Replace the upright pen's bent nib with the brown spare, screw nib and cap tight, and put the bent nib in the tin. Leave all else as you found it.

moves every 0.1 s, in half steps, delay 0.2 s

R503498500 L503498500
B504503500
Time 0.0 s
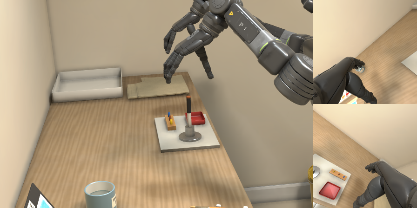C519 R517614722500600500400500499096t515488623i521606624m504606625r487607622l472604602e586607773 L516604603500600500600500501096t515512623i521394624m504394625r487393622l472396602e578592543

B514512500
B525522500
B532528500
L490506487 B530525500
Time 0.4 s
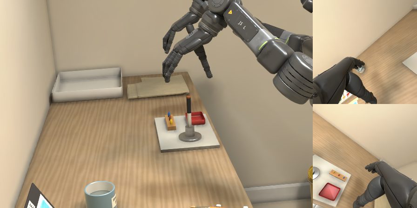C519 R515613721500600499400500499096t515488623i521606624m504606625r487607622l472604602e584607771 L514603601500600499600500501096t515512623i521394624m504394625r487393622l472396602e576591542

B520517500
hold
hold
hold
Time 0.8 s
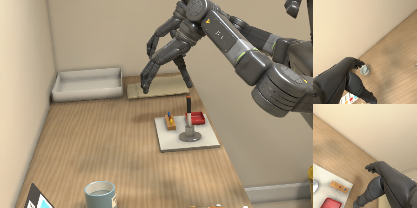C519 R501615708501600501400501499096t515488623i521606624m504606625r487607622l472604602e572607761 L500606589501600501600498501096t515512623i521394624m504394625r487393622l472396602e565592532

hold
hold
hold
hold
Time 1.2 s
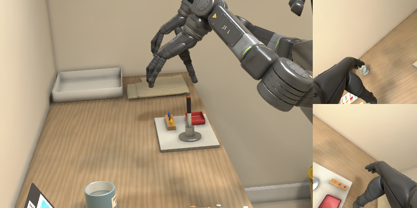C519 R505614712500600500400500499096t515488623i521606624m504606625r487607622l472604602e573607761 L503603592500600500600500501096t515512623i521394624m504394625r487393622l472396602e565591532

hold
hold
hold
hold
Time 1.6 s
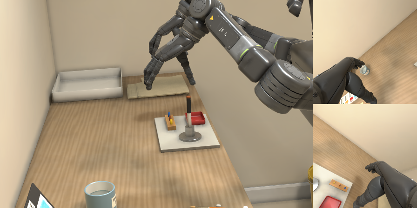C519 R504614711500600500400500499096t515488623i521606624m504606625r487607622l472604602e573607761 L502604591500600500600500501096t515512623i521394624m504394625r487393622l472396602e565591532

R501498498
Rr500499500
Ri501500500m501500500r500482501l500495503
Ri502500500r501452490l503467506
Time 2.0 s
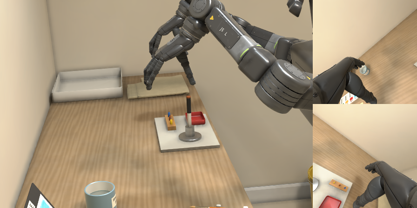C519 R504614711500600500400500499096t515488623i521606624m504606625r487607622l472604602e573607761 L502604591500600500600500501096t515512623i521394624m504394625r487393622l472396602e565592532

Rm502500500r502437461l507440489
Ri502500500r502455449l507442460
Rr502481459l502469454
Rr501497482l501494468
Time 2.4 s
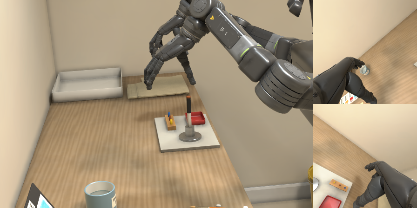C519 R504614711500600500400500499096t515488623i523605624m505606625r489548599l477557602e573607761 L502604591500600500600500501096t515512623i521394624m504394625r487393622l472396602e565591532

Rr500499496l501500491
Rr500500495l501500496
Lr500501500
Rl500500498 Li501500500m501500500r500518501l500505503
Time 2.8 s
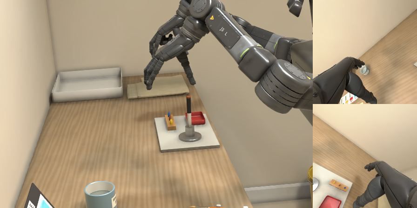C519 R504614711500600500400500499096t515488623i524605624m506606625r490540570l479538562e573607761 L502604591500600500600500501096t515512623i521394624m504394625r487393622l472396602e565591532

Rl500500499 Li502500500r500547490l503533506
Lm502500500r502563461l507560489
Li502500500r503546449l507558460
Lr502520460l503532456
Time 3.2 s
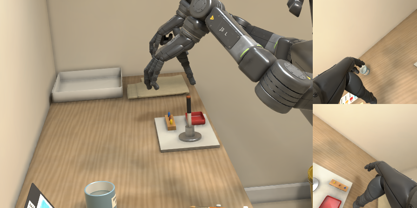C519 R504614711500600500400500499096t515488623i524605624m506606625r490540566l479539560e573607761 L502604591500600500600500501096t515512623i522395624m505394625r487427618l474416609e565591532

Ll501506471
Ll500500490
Rt500502501i500495501m500498500 L503498500t500498501i500505501m500502500r500500494l500499494
R502500494500508500500t500507501i500489501m500492500 L505502507504498501500t500493501i500511501m500508500
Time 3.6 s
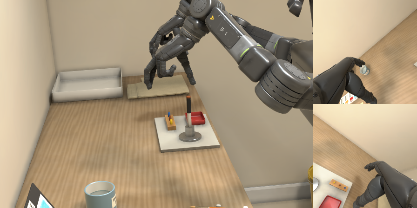C519 R504614711500600500400500499096t515488623i524605624m506606625r490540566l479539559e573607761 L502604591500600500600500501096t515512623i524395624m506394625r490460571l478461565e565591532

R504502488500520500500t500511501i500486501m500488500 L507510516510496503500t500489501i500514501m500512500
R509508476500542500500t500512501i500488500m500488500 L512526533521494506500t500488501i500512500m500512500r500500499l501500499
R512512466500560500500t500513500i500489500m500488500e468476469 L518540548531490510500t500487500i500511500m500512500
R514518460500572500500t500512500i500489500m500488500e469456465 L522550559537488512500t500488500i500511500m500512500
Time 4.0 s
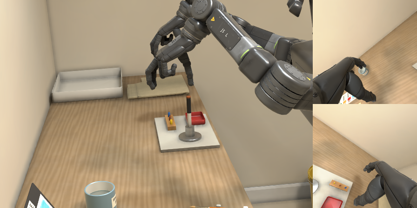C519 R504614710500600500400500507083t515496624i524593626m506597625r490540566l479539559e572607761 L503605593499600504600501503083t515504624i524407626m506403625r490460566l478461560e565592531

R514518457502578501500t500512500i500489500m500488500e473436457 L522552562540488512500t500488500i500511500m500512500
R514518460502578501500t500512500i500489500m500488500e475424449 L521552563540488512500t500488500i500511500m500512500
R514516460500578500500t500511500i500488500m500488500e473424439 L521552563540488512500t500489500i500512500m500512500
R513518462500578500500t500510500i500493500m500488500e472428430 L523556563540486512500t500490500i500506500m500512500
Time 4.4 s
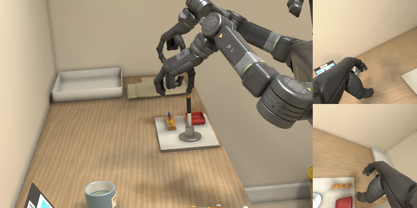C519 R506618702500600500414500551055t515511624i524579626m506582625r490540566l479539559e567600754 L506615605491596526599507511055t515489624i524421626m506418625r490460566l479461559e565599528

R512518460500580500500t500509500i500494500m500495500e476422421 L526556563540486512500t500491500i500506500m500505500
R513516462500578500500t500503500m500495500e483420416 L529554562540486512500t500497500m500504500
R516516461500578500500t500503500i500497500m500497500e488426413 L530556561538488513500t500497500i500502500
R516516461500578500500t500502499i500497499m500498499e487440412 L532556562538488513500t500495499i500504499m500505499
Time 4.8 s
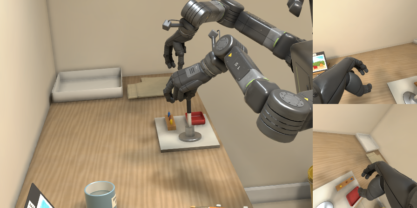C519 R509622695500600500450500587032t515523625i524569626m506571625r490540566l479539559e562585742 L509625618480585548597510522032t515477625i524430626m506429625r490460566l479461559e564607526

R514518460500578500500t501513497i499493498m500494498r500500498l500500498e487452409 L533558563540488512500t500499500i500500499m500501500
R512516460500578500500t500501500i500499500m501500500r500501500l501500500e486464413 L533556561540488512500t500499500
R513518462499578502500t500507498i499497499m500496499r500500499l500500499e485476418 L533558561540488512500i500498500
R513516462499578502500t499496501i500504501m500502501r500500501l500500501e485486426 L536558560540486512500i500499501
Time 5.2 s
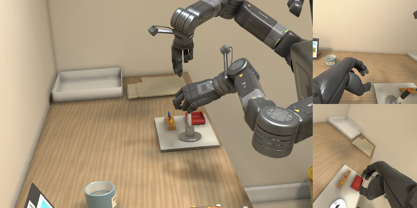C519 R511626688500600500499500600020t516530623i523564624m506566624r490540565l479539559e560573726 L515635630469569566594511532026t515474624i524433625m506433625r490460566l479461559e561618529

R515518463500576500500e485496433 L537558562540486512500
R513518462498576499500e484502440 L535558562538486513500
R516518461498578499500t500498501e484508450 L533558563538488513500e506638572
R514520460500578500500e482516465 L529560565538488513500e530662577
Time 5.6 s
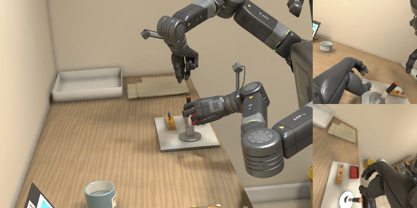C519 R513629680500600500548500588024t515528624i523567625m506567625r490540566l478539559e557570711 L521646642459548578590509543028t515475624i524431626m506432625r490460566l479461559e555635538

R515518463500576500500e481520479 L523556563540488512500e554664576
R513518465500570500500e481526495 L510552560537488512500e563638572
R511514470500564500500e482526509 L497544554532488511500e560606562
R511510478500548500500e486526514 L489530542524490509500e547570546
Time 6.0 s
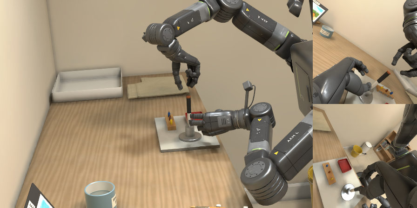C519 R516633673500600500584500554026t515526624i523567625m506567625r490540566l478539559e554572704 L525656654450524583586504551028t515475624i524431626m506432625r490460566l479461559e559662552

R507506485499532502500e489520514 L488518527516494505500e533544532
R505502491499516502500 L493508512507498504500e517522514
R503500497
hold
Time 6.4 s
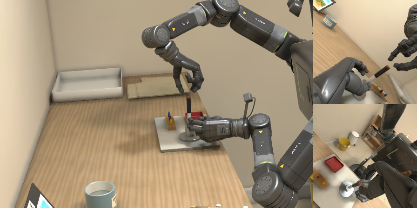C519 R517635669500600500596500528026t515526624i523567625m506567625r490540566l478539559e552576705 L523662662444510583583500556028t515475624i524431626m506432625r490460566l479461559e568678562

L503498500
hold
hold
hold
R504496501 L503496500
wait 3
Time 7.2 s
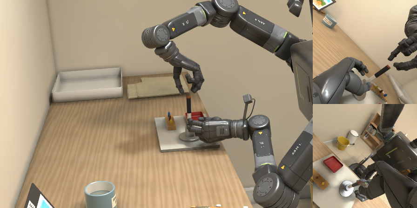C519 R517635669500600500596500526026t515526624i523567625m506567625r490540566l478539559e552576706 L523662662444509583583500556028t515475624i524431626m506432625r490460566l479461559e569679562

R503502500 L499496502
R503508500 L496498505e509510508
R503516500 L494498511e514516514
R501524498 L492502516e515520520
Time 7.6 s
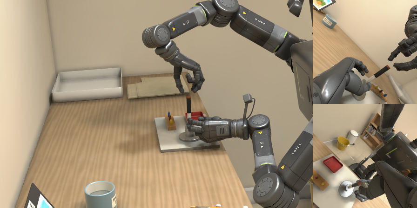C519 R517635669500600500596500526026t515526624i523567625m506567625r490540566l478539559e552576706 L523662662444509583583500556028t515475624i524431626m506432625r490460566l479461559e569679563

R503528500 L489500517e509516523
R502530501 L488502518e509514523
R502526501 L489500517e511512522
R500522500 L491500514t500497500i500504500m500503500e512512520
